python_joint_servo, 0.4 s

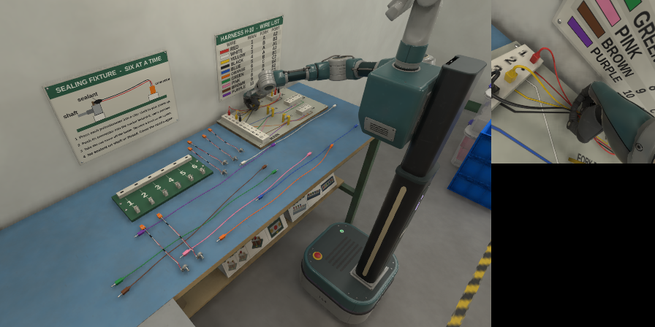R joints 73 10 -86 66 38 -71 61, 685 33 825, 0 -14 -99, 100 1 0, 0, tips 17 39 106, 19 51 108, 7 44 68, -10 41 60, -21 40 54. Torso joints 658. Base. Camera -260 967 1608, 55 -52 -65, -69 -72 -1
arm.servo_j([1.273, 0.183, -1.498, 1.153, 0.663, -1.234, 1.066])
arm.gripper.move(0.000)
arm.move_thumb(0.017, 0.039, 0.106)
arm.move_index(0.019, 0.051, 0.108)
arm.move_middle(0.007, 0.044, 0.068)
arm.move_ring(-0.010, 0.041, 0.060)
arm.move_little(-0.021, 0.040, 0.054)
torso.move(0.658)
base.move(0.000, 0.000, 0.000)

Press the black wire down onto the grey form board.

arm.servo_j([1.272, 0.184, -1.497, 1.153, 0.664, -1.233, 1.066])
arm.gripper.move(0.006)
arm.move_thumb(0.018, 0.033, 0.106)
arm.move_index(0.018, 0.061, 0.108)
arm.move_middle(0.007, 0.044, 0.073)
arm.move_ring(-0.009, 0.041, 0.065)
arm.move_little(-0.021, 0.040, 0.057)
